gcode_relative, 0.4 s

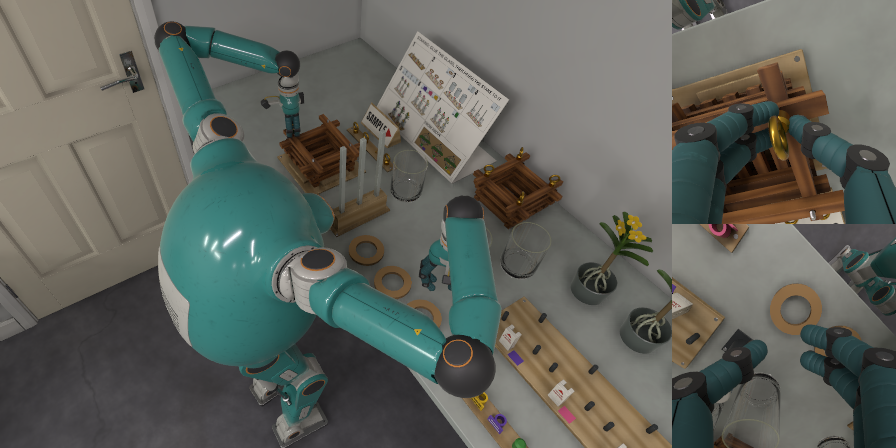R 305 -313 206, -1 -1 -100, -70 71 0, 25, tips 0 -22 146, 12 21 147, -12 20 146. L 312 394 125, 0 0 -100, 33 94 0, 5, tips 0 11 146, 12 -12 146, -12 -10 146. Base. Camera -232 -705 1178, 34 53 -78, 85 -53 1

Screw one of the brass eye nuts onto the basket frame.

T1 G91 G1 X0.0 Y0.0 Z0.0 A0.0 B0.0 C0.0 S25.2
T2 G91 G1 X1.5 Y-2.9 Z-0.2 A0.0 B-0.2 C-47.9 S0.0
